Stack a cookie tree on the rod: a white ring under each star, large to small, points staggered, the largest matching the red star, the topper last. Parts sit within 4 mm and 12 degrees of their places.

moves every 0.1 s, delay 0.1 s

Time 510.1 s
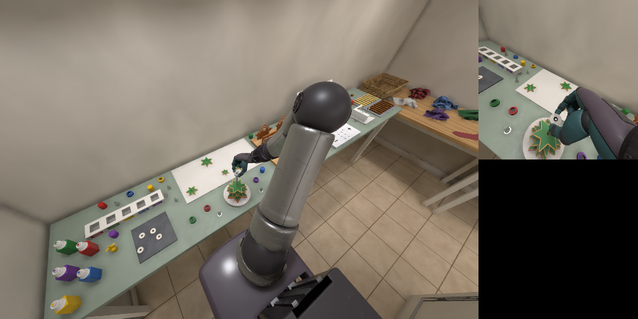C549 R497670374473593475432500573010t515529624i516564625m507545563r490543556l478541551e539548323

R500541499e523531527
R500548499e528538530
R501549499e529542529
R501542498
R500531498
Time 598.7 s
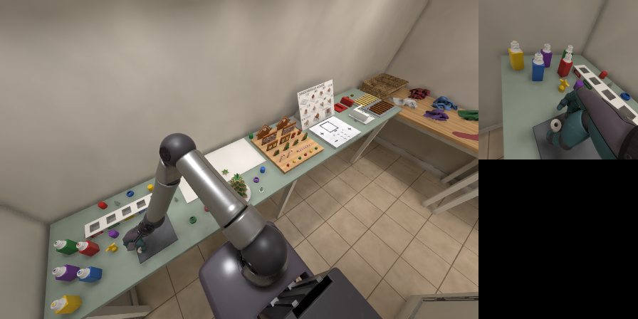C549 R385711297493593464402500518030t515516624i515578626m506543574r490540566l478539559e457589334

R501515505t500504500
R502518506499500500500t500503500i500496499
R502516505t500501500i500499500
R501511503
R501507501
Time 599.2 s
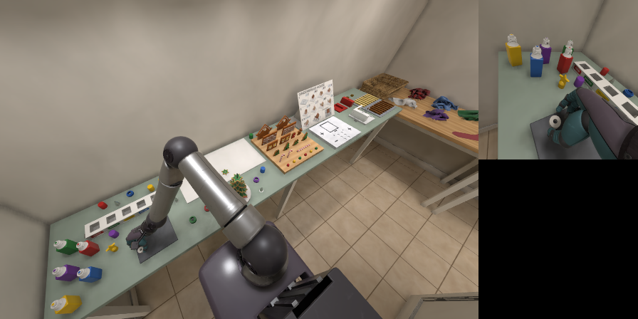C549 R385717299494593463402500518022t515521624i515572625m506543574r490540566l478539559e457595337

hold
hold
hold
hold
Rt500504500i500494500
hold
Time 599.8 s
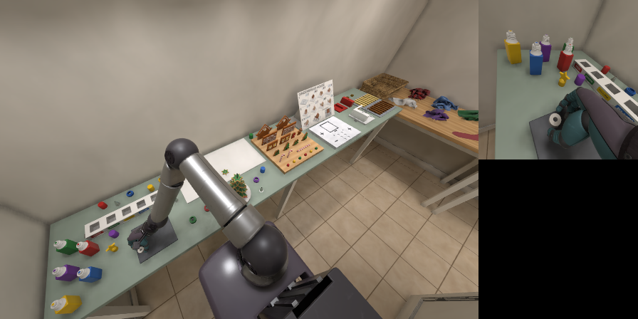C549 R385719299494593463402500518023t515521624i515573626m506543574r490540566l478539559e457597338

Rt500504500i500494500
Rt500504500i500494500
Rt500504500i500494500
Rt500504500i500493500
Rt500503499i500495498
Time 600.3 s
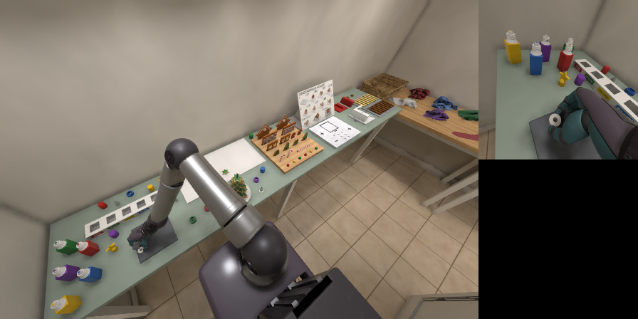C549 R385719299494593463402500518014t515526625i515565626m506543574r490540566l478539559e457597338

Rt500507498i501492497m500500498r500500498l501500498
Rt501512497i502489496m501500497r500500497
Rr500500497l501500497
R502494500t501512497m500500497r500500497
R502484500i501489497m500500497r500500497l500500498
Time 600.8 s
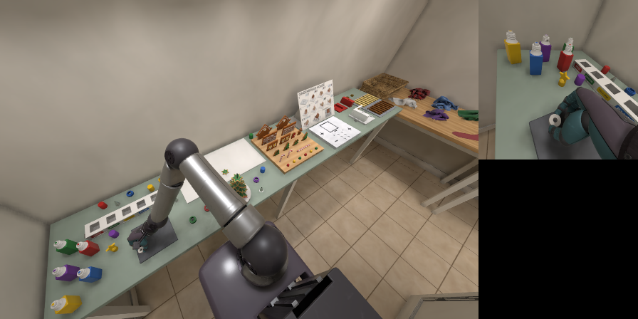C549 R385719299494593463402500518012t515526624i516563625m507544571r490540563l479539557e457597338

R506476502m500500497r500500497l500500498
R513474507500501500500
R525474515500502500500m500500497r500500497l500501498
R537473523500504500500
R547472529500506500500m500500497r500501498l500501498
